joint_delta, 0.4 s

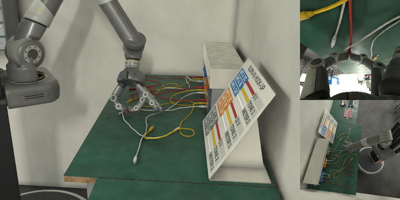R joints -17 29 -35 126 -27 47 31, 395 -206 31, -28 -37 -89, 69 -72 9, 4, tips 0 -17 158, 30 126 155, 0 10 160, -30 126 155. Torso joints 677. Base. Camera -120 -1391 560, 43 83 -35, 89 -46 0

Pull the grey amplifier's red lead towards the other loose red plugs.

R512517516494466416447496t500508495i500500500m500488493r500500501 B500500500
